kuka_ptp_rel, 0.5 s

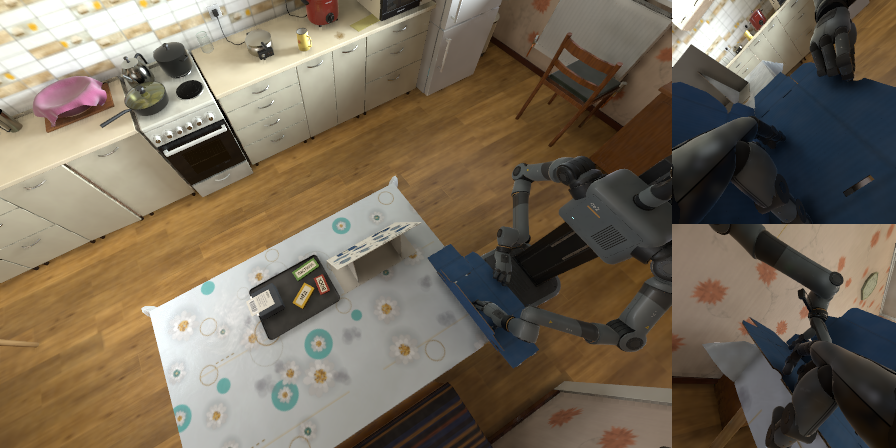R joints -13 38 -46 124 11 -20 6, 398 -11 -11, 32 38 -87, 57 66 49, 28, tips 18 15 108, 27 76 109, 6 44 75, -13 40 67. L joints 31 35 -34 95 70 -70 -47, 567 93 18, 8 1 -100, -11 99 0, 96, tips 17 13 122, 29 -104 124, 6 -106 124, -18 -107 121. Torso joints 595. Base. Camera 1182 35 1403, -13 -43 -89, -90 42 -7

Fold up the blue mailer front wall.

R: PTP_REL {A1 3.18, A2 -0.94, A3 0.44, A4 -1.34, A5 1.31, A6 -1.49, A7 0.83}
R: GRIP(28.3)
L: SET_middle({middle_x 0.0, middle_y -2.1, middle_z 0.1})
